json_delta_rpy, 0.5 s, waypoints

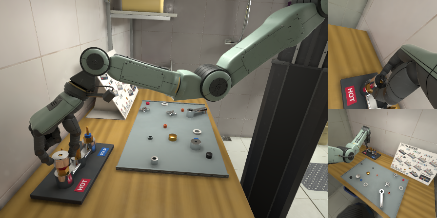R 762 -342 113, 0 -2 -100, 99 -12 0, 21, tips 20 27 149, 20 80 150, 8 54 76, -14 51 68. Base. Camera 896 143 456, -67 -62 -41, -69 72 5

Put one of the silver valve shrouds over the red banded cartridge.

{"arm": {"position": {"x": -0.2, "y": 0.4, "z": -7.7}, "rotation": {"roll": 0.0, "pitch": -0.1, "yaw": 0.0}, "grip": 0.05, "thumb": {"thumb_x": 0.8, "thumb_y": 10.1, "thumb_z": -1.8}, "index": {"index_x": 2.0, "index_y": -10.7, "index_z": -2.0}, "middle": {"middle_x": 0.0, "middle_y": 0.0, "middle_z": -0.1}, "ring": {"ring_x": 0.0, "ring_y": 0.0, "ring_z": -0.1}}, "base": {"forward": 0.1, "left": 0.0, "turn_left": 0.0}}
